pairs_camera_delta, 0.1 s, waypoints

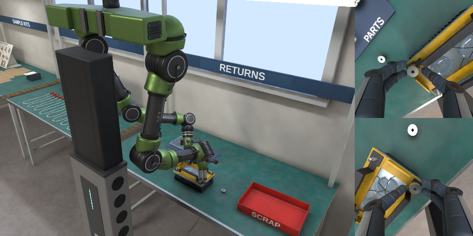R 127 323 1550, 0 89 45, 4 45 -89, 30, tips 0 -24 145, 12 23 147, -12 23 147. L 60 242 1709, 0 89 45, 3 45 -89, 29, tips 0 24 145, 12 -23 146, -12 -22 146. Base. Camera 1862, 0 -89 -45

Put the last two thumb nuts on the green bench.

R: position x=-1 y=-1 z=+0 rotation rx=-0.1 ry=-0.2 rz=+0.0 grip=-5 thumb thumb_x=+0 thumb_y=+0 thumb_z=+0 index index_x=+0 index_y=+1 index_z=+0 middle middle_x=+0 middle_y=+0 middle_z=+0 | L: position x=+0 y=+0 z=+0 rotation rx=-0.2 ry=-0.5 rz=-0.5 grip=-17 thumb thumb_x=+0 thumb_y=-9 thumb_z=+1 index index_x=+0 index_y=+10 index_z=+1 middle middle_x=+0 middle_y=+9 middle_z=+0 | base forward=+1 left=+0 turn_left=+0.0
